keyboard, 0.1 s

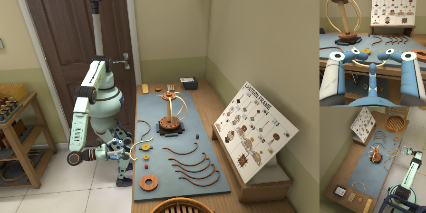R -227 774 851, 97 -1 23, 20 50 -84, 25, tips 0 -21 132, 18 10 132, -18 11 132. Base. Camera 851, -2 52 86, 100 5 0

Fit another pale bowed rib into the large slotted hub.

> f5
